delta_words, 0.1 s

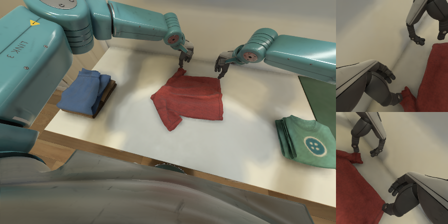R 248 395 426, 0 100 0, 0 0 100, 33, tips 15 23 124, 21 71 125, 4 72 125. L 87 395 502, 2 100 3, -60 4 -80, 40, tips 15 -19 124, 22 -74 125, 4 -74 125. Base. Head 12 62. Camera 452, 0 88 47, 100 0 0

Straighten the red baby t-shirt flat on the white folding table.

R down 5 open 1t500500500i500500500m500500500 L left 1 down 5 near 1 tipaway 0 close 1t500501500i501499501m500500500 B500500500
